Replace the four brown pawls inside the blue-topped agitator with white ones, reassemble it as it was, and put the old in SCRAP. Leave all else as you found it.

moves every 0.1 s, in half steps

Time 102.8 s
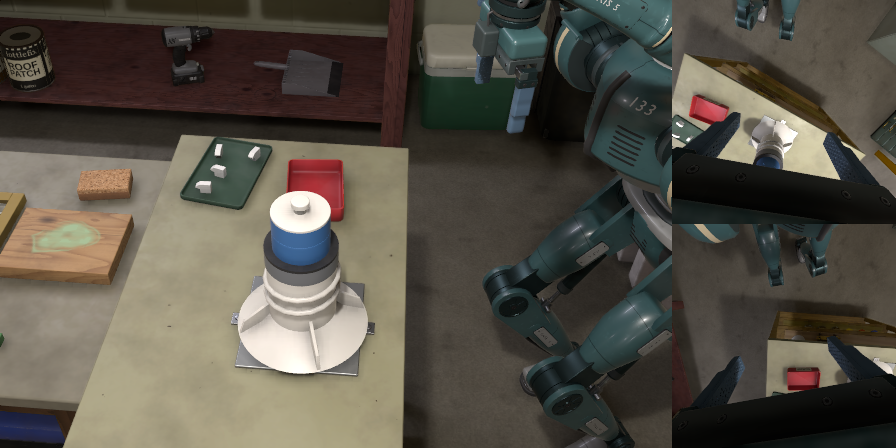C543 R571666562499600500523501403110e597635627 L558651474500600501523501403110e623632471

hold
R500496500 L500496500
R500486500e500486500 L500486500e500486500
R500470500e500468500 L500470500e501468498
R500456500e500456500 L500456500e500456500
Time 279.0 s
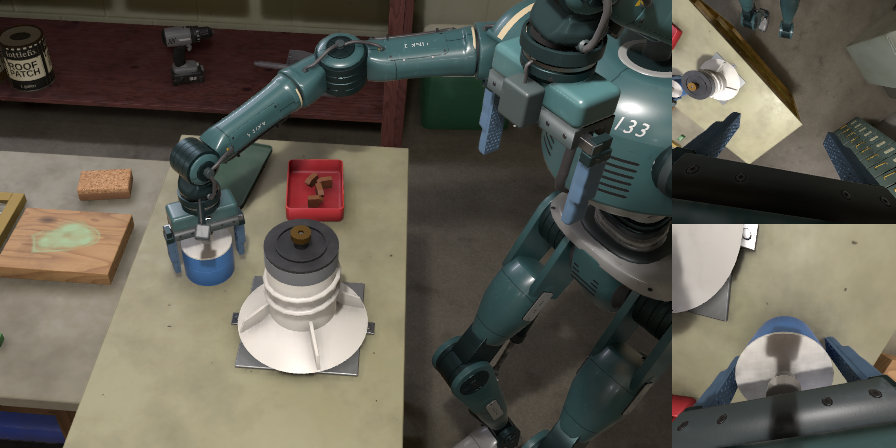C543 R447745490500600500409500459099e504674535 L549620395500600501552501415110e612601414

R500500500500500500460
R500500500500500500460
R500500500500500500490
R500490500500500500490
R500472500500500500490
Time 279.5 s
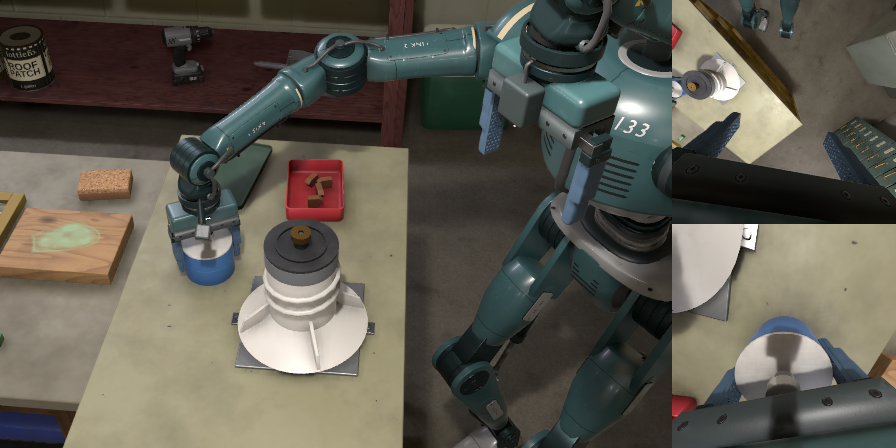C543 R447745490500600500409500459087e504673535 L549620395500600501552501415110e612601414

R501442498
R506410495500498500500
R517390488500480500500
R529384479500450500500e503438515
R538386471498426499500e504440505
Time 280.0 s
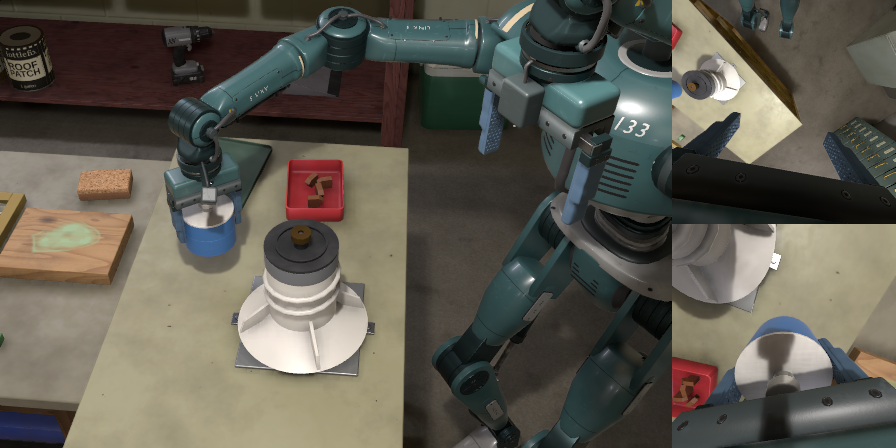C543 R450722488499600500417499444087e504662540 L549620395500600501552501415110e612601414

R543388467498420499500
R545388464500420500500
R547386463500418500500
R549390462500418500500
R549394462500416500500
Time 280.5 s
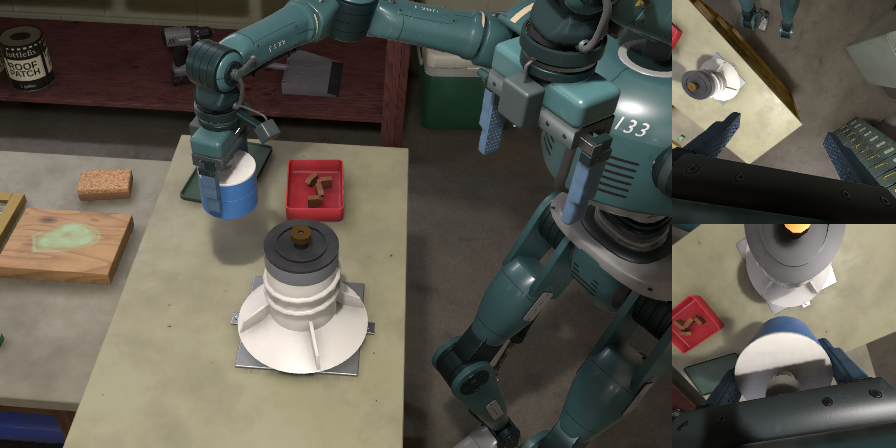C543 R462693478500600500476500403087e506648538 L549620395500600501552501415110e612601414

R555404459500416500500
R564416450498416499500
R575442442500416500500
R587472433500414500500e512480469
R580512438500428500500
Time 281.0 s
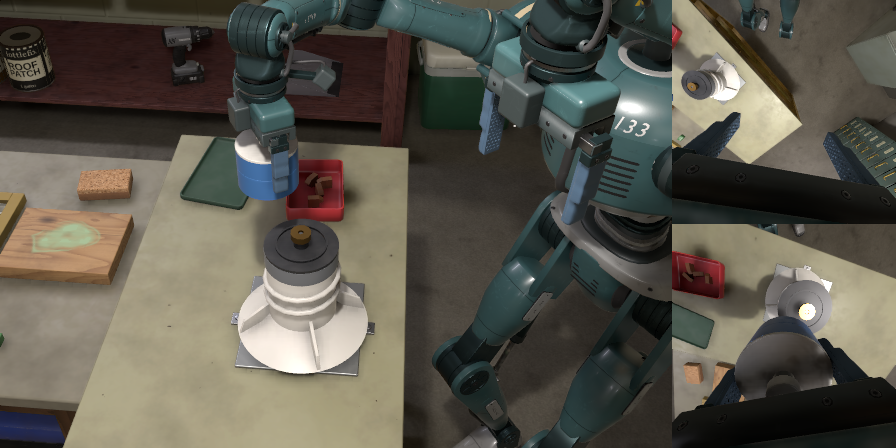C543 R480675465500600500550500413087e509640530 L549620395500600501552501415110e612601414

R562550452498450499500
R535568474498474499500
R513560490
R502538497
hold
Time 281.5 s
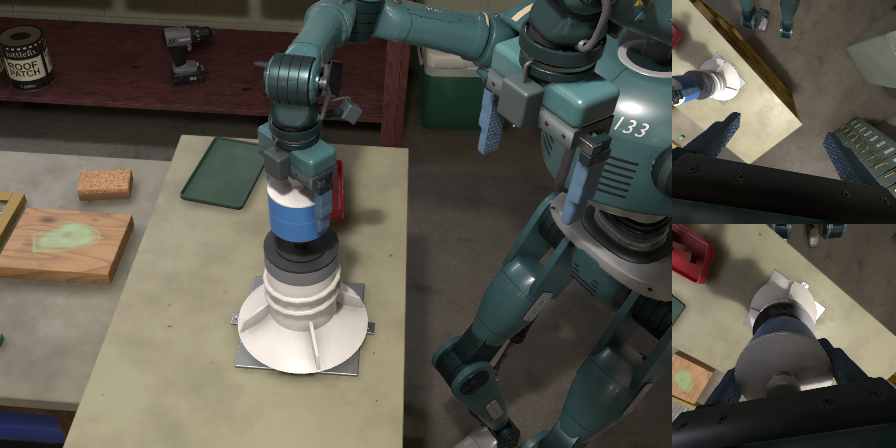C543 R489687458500600500570500428087e508645529 L549620395500600501552501415110e612601414

hold
hold
R499518502
R499536502
R499544502
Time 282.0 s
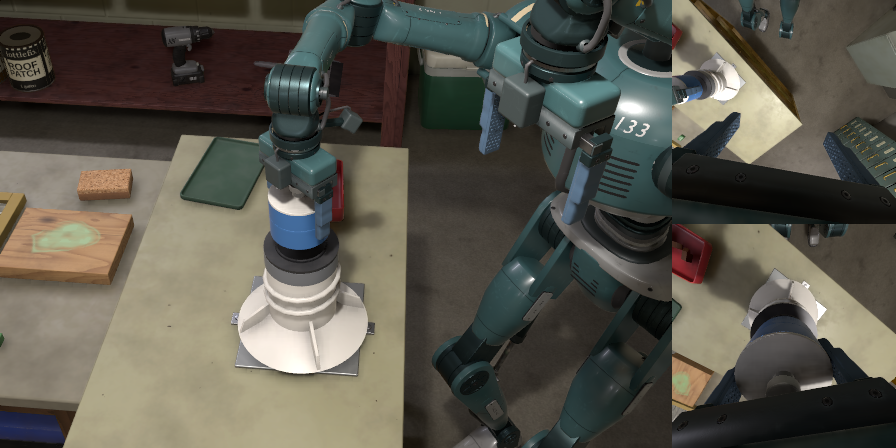C543 R489692458500600500570500428087e507647530 L549620395500600501552501415110e612601414

R500538500
R500528500
R500520500
R500518500
R502526501
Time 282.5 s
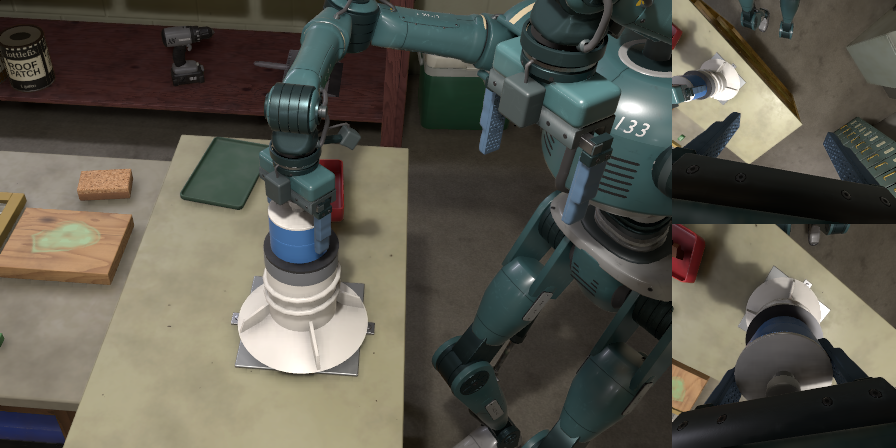C543 R488697458500600500569500428087e506650530 L549620395500600501552501415110e612601414

R502538501
R502544501
R497540500
hold
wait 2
R497548500
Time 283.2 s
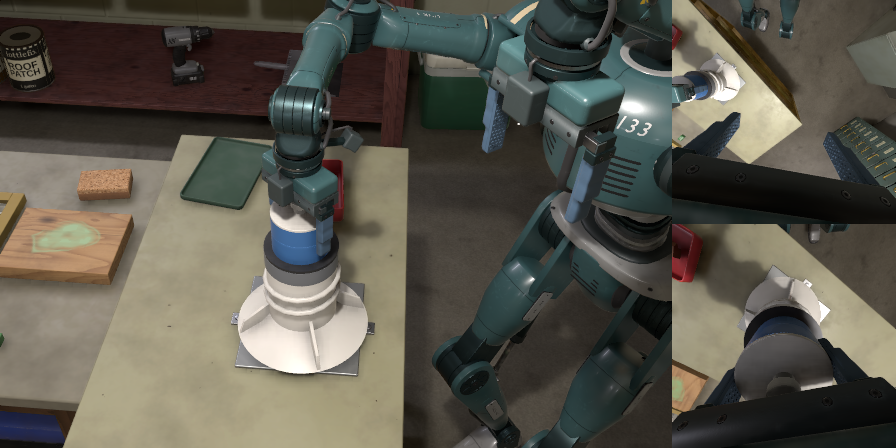C543 R489699458499600499569500428087e506651530 L550620395500600501552501415110e612601414

R497554500
R497554500
R497552500
hold
hold
R497542500
